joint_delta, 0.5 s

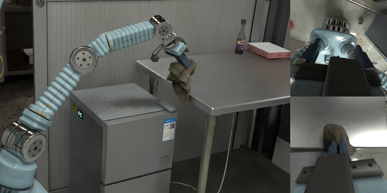R joints 68 18 -49 43 33 63 -16, 22 -880 875, 0 -68 -73, -100 -1 1, 10. L joints -59 14 -5 77 -11 105 52, 313 -12 903, 0 0 -100, 0 -100 0, 94. Torso joints 232. Camera -1225 286 1386, 74 -57 -37, -59 -80 7

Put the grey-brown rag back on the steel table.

R641631532391597404536495 L500500500500500500500500
